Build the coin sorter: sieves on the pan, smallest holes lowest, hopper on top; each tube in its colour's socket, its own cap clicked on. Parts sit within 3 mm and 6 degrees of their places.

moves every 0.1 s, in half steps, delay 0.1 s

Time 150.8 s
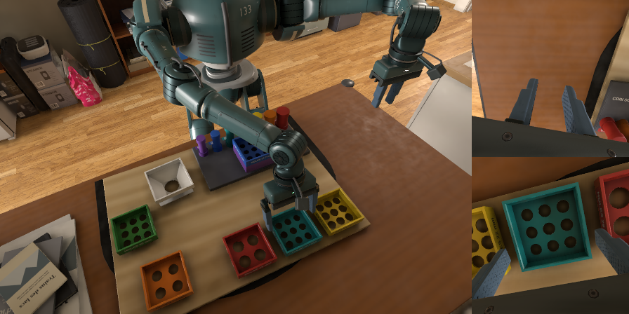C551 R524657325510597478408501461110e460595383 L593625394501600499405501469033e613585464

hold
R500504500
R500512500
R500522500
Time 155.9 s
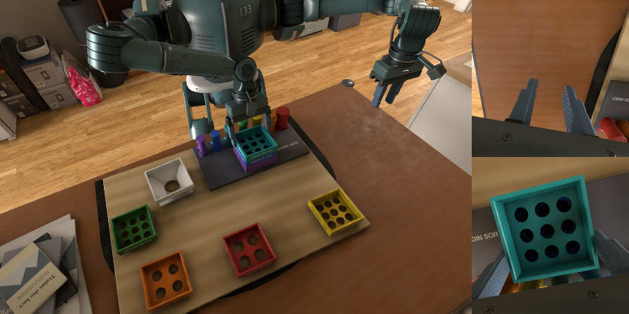C551 R502649387509597477408499460104e429569380 L593625394501600499405501469033e613585464

hold
R498486500
R496460497500502500500
R488434490502508500500
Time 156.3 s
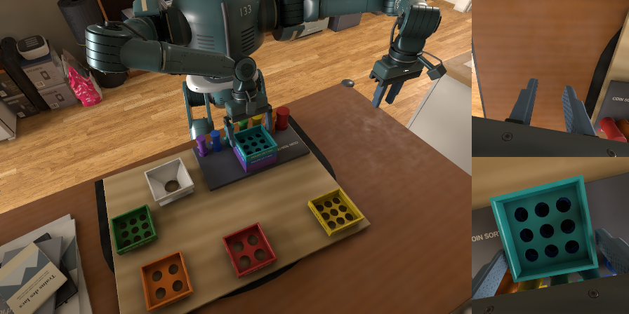C551 R501646386509597477408499461110e428568380 L593625394501600499405501469033e613585464

R474424477502516500500
R454438463504524501500
R440466451506532501500
R431496445506538501500
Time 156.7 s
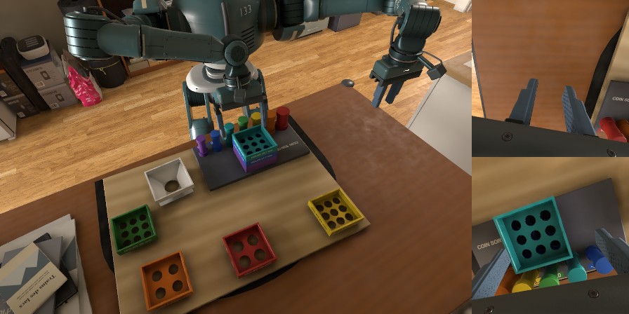C551 R494634381506597478404500472110e421563382 L593625394501600499405501469033e613585464

R431514443506538501500e444510504
R431522445506538501500e448512505
R429524445506538501500e446516507
R431524445506538501500e450520507
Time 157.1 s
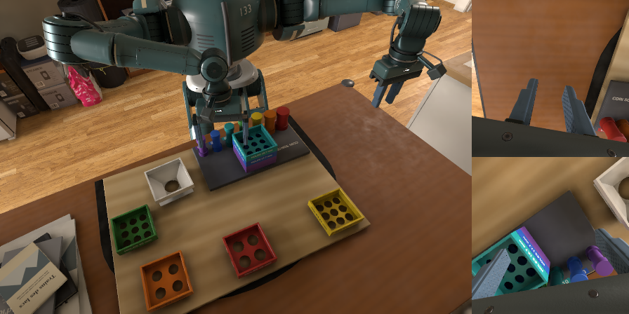C551 R478637368500598482400500503110e406566383 L593625394501600499405501469033e613585464

R431524445506538499500e454522508
R433524445506538499500e456520508
R433522445506538499500
R433522445506538499500
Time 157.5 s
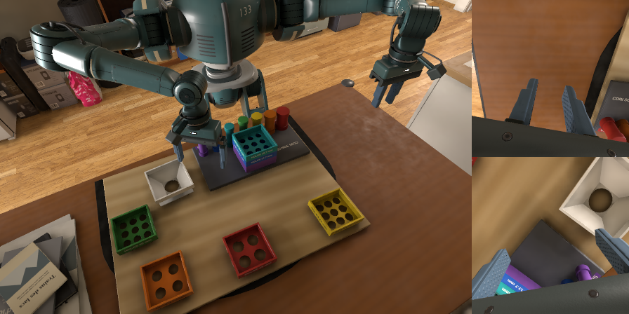C551 R464642357496599487405500530110e397571385 L593625394501600499405501469033e613585464

R432522447507538497500
R432524447505538497500
R433522445505536497500
R433524445505536497500
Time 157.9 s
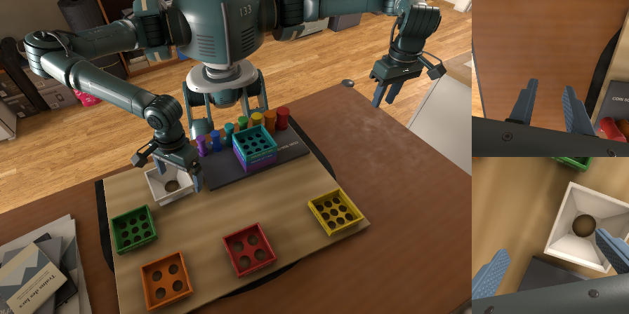C551 R452647347496600492415500552110e391574386 L593625394501600499405501469033e613585464

R433522445505538497500
R435522446505538497500e489514502
R435522446505538497500e494512501
R435524446503538496500
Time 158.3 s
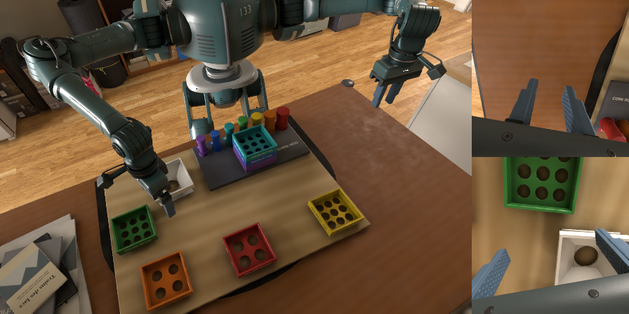C551 R438651336497600498432500573110e387579387 L593625394501600499405501469033e613585464

R433526445503538494500
R442524451503532496500
R454526461503526496500
R472520475500516498500
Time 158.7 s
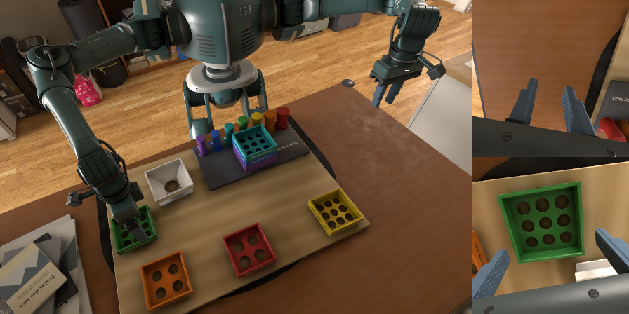C551 R425656325500600501452499588110e386583387 L593625394501600499405501469033e613585464

R486510489
hold
hold
hold
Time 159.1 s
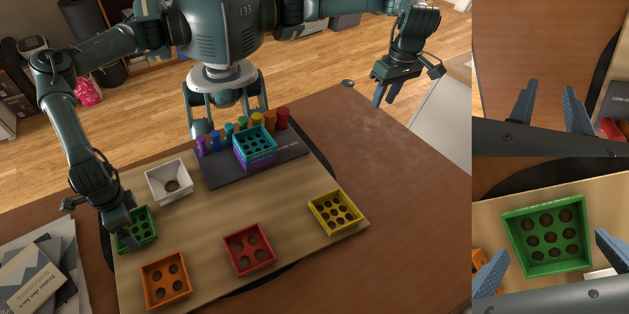C551 R423658323501600501456500590110e387585386 L593625394501600499405501469033e613585464

hold
R500508500
R502516500500502500500
R502528500
R500530500
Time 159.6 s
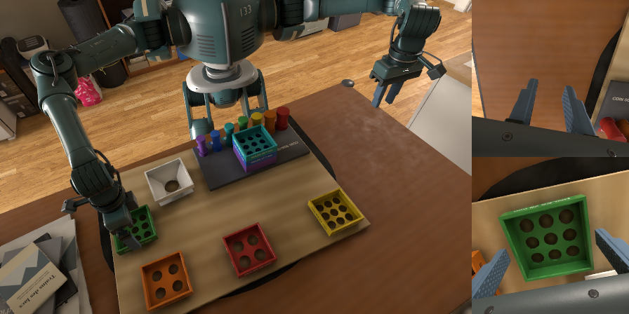C551 R423661323501600501457500590110e387586386 L593625394501600499405501469033e613585464

R500528500
R500518498
hold
R500502500
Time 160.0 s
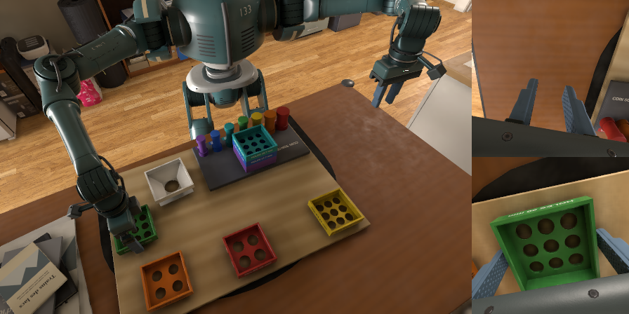C551 R423666323501600501457500590110e388588385 L593625394501600499405501469033e613585464

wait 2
R500500500500500500460
R500500500500500500460
R500500500500500500460
R500500500500500500460
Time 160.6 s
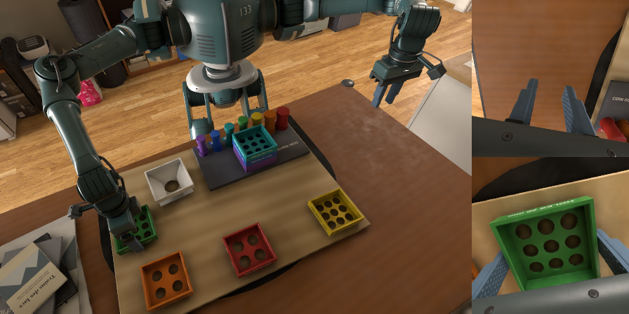C551 R423665323501600501457500590100e388588385 L593625394501600499405501469033e613585464

R500496500500500500490
R502472502500498500490
R506444503500496500490
R516420511500492500500
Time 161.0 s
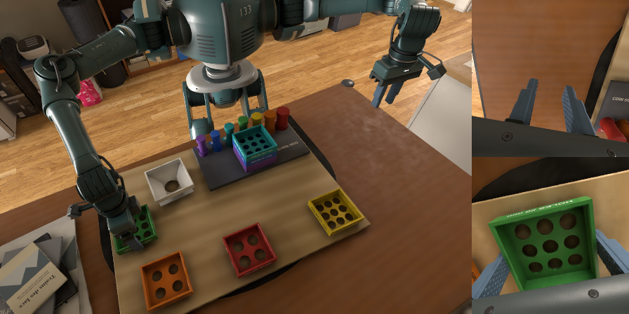C551 R423662323501600501456500590099e387586386 L593625394501600499405501469033e613585464

R529412521500486500500e494456511
R545424532500476500500e498456510
R557446543500468500500
R567470548502464500500
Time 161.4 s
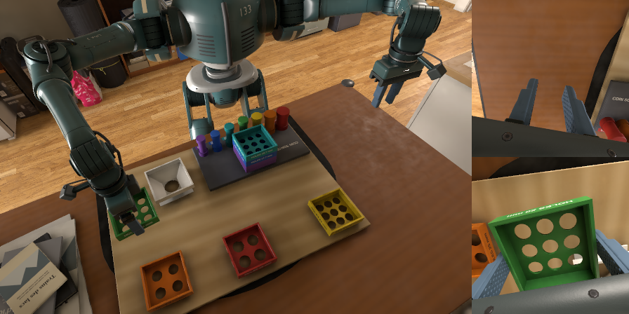C551 R430646329501600500445500584099e386578388 L593625394501600499405501469033e613585464

R570484551502462500500
R572492551500462500500
R572494553500462500500
R574494554500460500500
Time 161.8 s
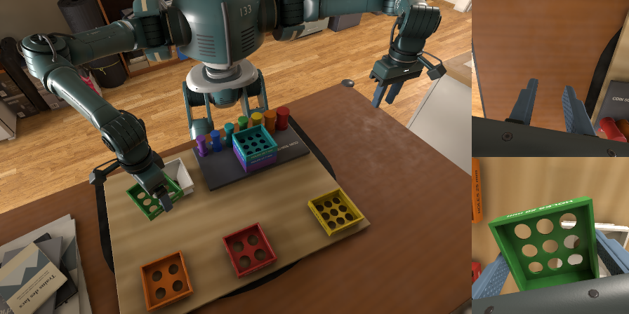C551 R443643338500600501427500568099e388576387 L593625394501600499405501469033e613585464

R574492554500460498500e528486489
R574492554500462498500
R572492553500462500500
R570494551502462500500
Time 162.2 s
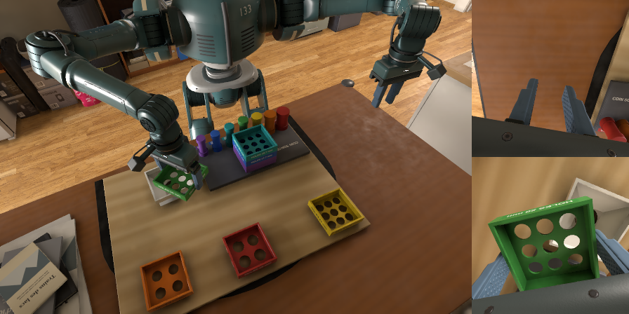C551 R459641350500600500409500542099e395573385 L593625394501600499405501469033e613585464

R572494551502460500500
R572494551500460500500
R572492553500462500500e549488488
R572492553500462498500e555486489
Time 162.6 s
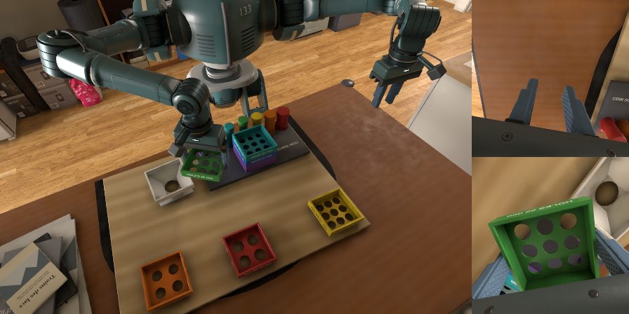C551 R474640361499600500401499515099e405572381 L593625394501600499405501469033e613585464

R572492553500462498500
R572494551500462500500
R572496551500462500500
R574496552500460500500
